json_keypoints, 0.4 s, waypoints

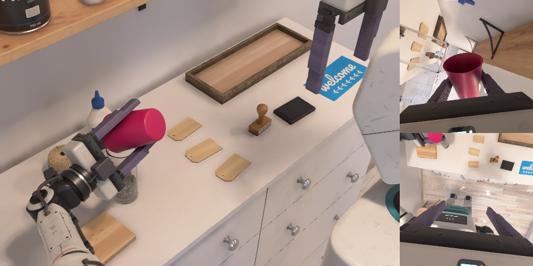R 296 -76 430, 0 0 -100, 0 -100 0, 128. L 599 103 221, 11 -98 17, 49 21 85, 75. Camera -77 648 980, 51 -54 -67, -70 -71 3
{"right": {"points": [295.4, -76.2, 550.2, 295.6, -1.9, 430.4, 295.5, -149.9, 430.0]}, "left": {"points": [584.9, 220.0, 200.0, 621.8, 112.5, 261.3, 575.2, 92.7, 180.5]}}

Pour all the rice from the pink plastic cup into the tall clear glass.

{"right": {"points": [295.3, -76.2, 550.2, 295.5, -1.9, 430.4, 295.4, -149.9, 430.1]}, "left": {"points": [585.5, 220.7, 199.7, 623.6, 113.8, 260.2, 575.9, 93.5, 183.2]}}
